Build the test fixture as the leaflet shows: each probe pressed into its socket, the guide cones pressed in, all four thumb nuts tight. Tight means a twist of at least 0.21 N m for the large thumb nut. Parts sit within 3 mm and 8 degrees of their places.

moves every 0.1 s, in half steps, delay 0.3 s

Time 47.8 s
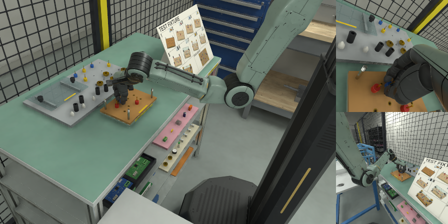C538 R467657465497600505458494590003t520545648i532569650m508565649r487551568e569621439

Rm500501500
Rt500499500
Rt500499500i500501500m500501500
Rt500497500i500502500m500503500
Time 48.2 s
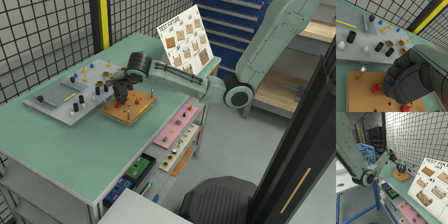C538 R467657465498600506458493590005t520544648i532570650m508566650r487551568e569621439

Rt500492500i499506499m500509500r500499503
Rt499487500i499509499m500513500r500498507
Rt499486501i499507499r500497508
Rt499487501i499502500m500504500r500499507
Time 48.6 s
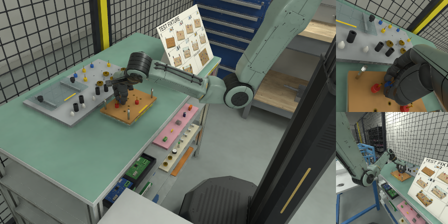C538 R467657465498600506458494590008t520544648i532572651m508568649r487551568e569621439

Rm500499500r500499505
Rt499493501r500500503
Rr500500502
hold
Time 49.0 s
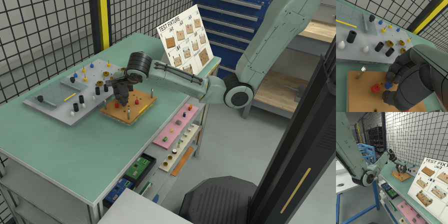C538 R467657464498600506458494590029t519533648i531580649m508580649r487548576e569621439

Rt500497501
hold
Rt500499501
hold
R500502500t500499501
R500484500t500500501
R498462502
R489444516500498500500t500503500
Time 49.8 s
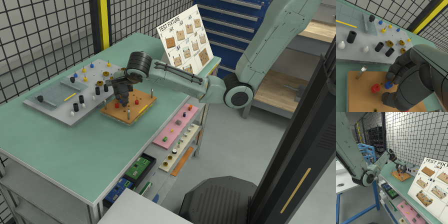C538 R467656464498600506458494590030t519530649i531579650m508578649r487549580e569621439

R478440534500496500500t500504499
R462460558500492500500
R449486576500490500500
R444498585500490500500
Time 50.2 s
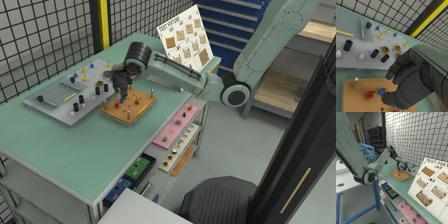C538 R465647467498600506457494590029t519531649i531579650m508578649r487549580e566620440

R444500585500490500500
R444500585500490502500
R446502585501490504500
R446502585501490504500
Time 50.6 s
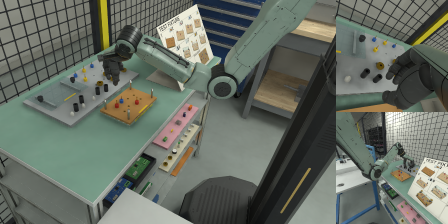C538 R454644484498600505450495586026t519534649i531579650m508578649r487549580e557616445

R444502585500490502500
R442500586502490502500
R444500585502490502500
R444500585501490504500
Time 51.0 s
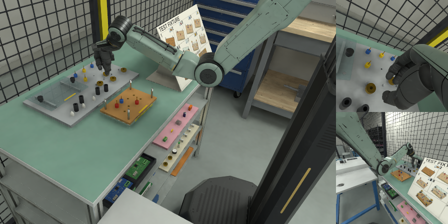C538 R444644500498600505444495583026t519534649i531579650m508578649r487549580e546610454

R446502583501490504500
R451504576501492504500
R459506564501494504500
R473512541500496502500
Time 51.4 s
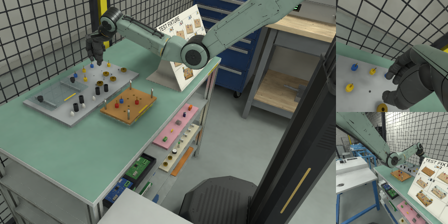C538 R429644522497600504437495578026t519534649i531579650m508578649r487549580e534600465

R485518521500498502500
R495514505
hold
hold
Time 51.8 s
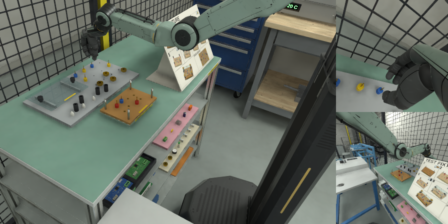C538 R422647534497600504434495575026t519534649i531579650m508578649r487549580e525587474

hold
R498516500
R498532502502498500500
R498540500
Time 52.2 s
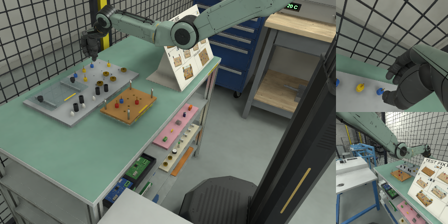C538 R421648534496600504434494575026t519534649i531579650m508578649r487549580e525587475

R498538500
R500530500
R502522500
R502512500
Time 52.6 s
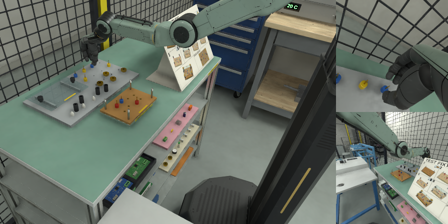C538 R421655534496600505433494574026t519534649i531579650m508578649r487549580e524585475

hold
Rt500501500
Rt500504500i500496500m500496500
hold
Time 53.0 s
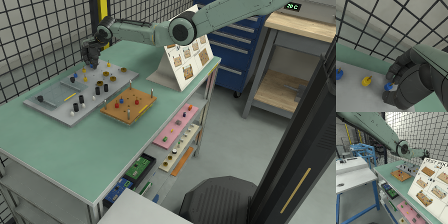C538 R421658534496600505433494574026t519534648i531579650m508578649r487549580e523584476

Rt500504500i500496500m500496500
Rt500504500i500496500m500496500
Rt500504500i500496500m500496500
Rt500504500i500496500m500496500
Rt500504500i500496500m500496500
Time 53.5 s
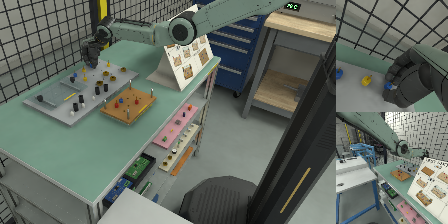C538 R421658534496600505433494574019t519537649i531575650m508575649r487549580e523584476

Rt500505500i500496500m500496500
Rt500500499i501500500m500496500
Rt500501500i500499500m500501500
Rt501507498i499497499m500499499r500500499
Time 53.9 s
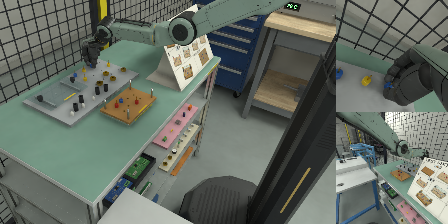C538 R421658534496600505433494574011t519541649i531570650m508570649r487549580e523584476

Rt501513497i498494498m500497498r500500496
Rt502517495i498492497m500493497
Rt502515495r500500496
Ri499491497r500500497
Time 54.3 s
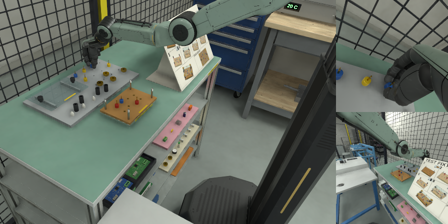C538 R421659534496600505433494574009t519541649i531570650m508568649r487549579e523584476

Rr500500497
Rr500501497
hold
R498498500r500501497
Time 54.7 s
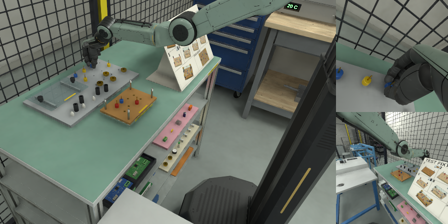C538 R421659534496600505433494574006t519544648i531569650m508567649r487549574e523584476

R498488500
R500472498r500501497
R509460492500498500500
R519456482500496500500
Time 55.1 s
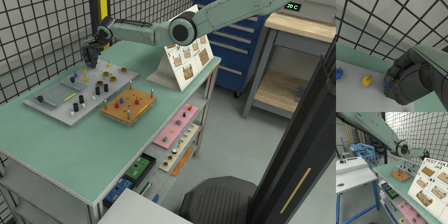C538 R421659534496600505433494574006t519544648i531569650m508567649r487550571e523584476

R529466470500494500500r500501499
R540480460500490500500
R547488455500488500500
R552490450498486498500
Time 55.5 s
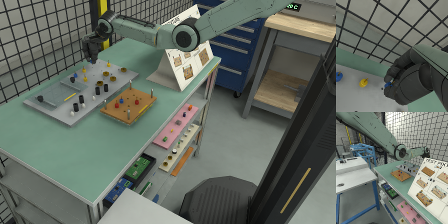C538 R423651532496600505432493573005t520544648i531569650m508567649r487551568e527590473

R559492445498486498500
R566492437500484498500
R571492432500482498500
R573490430498482498500
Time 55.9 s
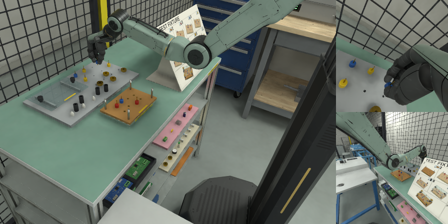C538 R433647523495600505426493567005t520544648i531569650m508567649r487552567e539603467

R573490430498482498500
R571492430498482498500
R571492430497482496500
R573492430499482496500
